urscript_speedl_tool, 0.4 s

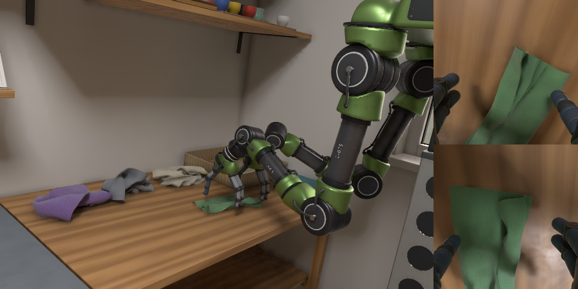R 186 479 1350, 0 100 0, 71 0 -70, 113, tips 0 -65 146, 12 64 147, -12 65 147. L 81 479 1246, 0 100 0, -83 0 55, 113, tips 0 66 145, 12 -65 147, -12 -65 147. Base. Camera 533, 3 23 97, 99 -13 0

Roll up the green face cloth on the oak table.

speedl(in_tool([-0.001, 0.007, 0.006, 0.00, 0.00, 0.05]), a=5) # right
rq_move(50) # right
set_thumb([0.000, 0.016, 0.000]) # right
set_index([0.000, -0.013, 0.000]) # right
set_middle([0.000, -0.012, 0.000]) # right
speedl(in_tool([0.002, 0.003, 0.007, 0.00, 0.00, 0.00]), a=5) # left
rq_move(52) # left
set_thumb([0.000, -0.017, 0.002]) # left
set_index([0.000, 0.018, 0.001]) # left
set_middle([0.000, 0.013, -0.001]) # left
set_base([0.000, 0.000, 0.000])
